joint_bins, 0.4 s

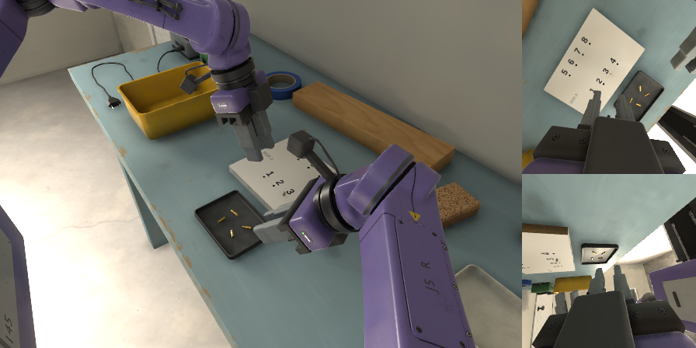R joints 99 43 81 95 117 86 -102, 457 -50 909, -36 63 -69, -87 -50 0, 20. L joints 129 36 58 101 -38 -74 13, 524 96 930, 14 -24 -96, -87 -50 -1, 30. Torso joints 620. Camera 282 -367 1332, 35 66 -66, 87 -50 -4

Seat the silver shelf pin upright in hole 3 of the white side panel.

128 128 128 128 128 128 128 53 128 129 128 129 128 128 128 80 128
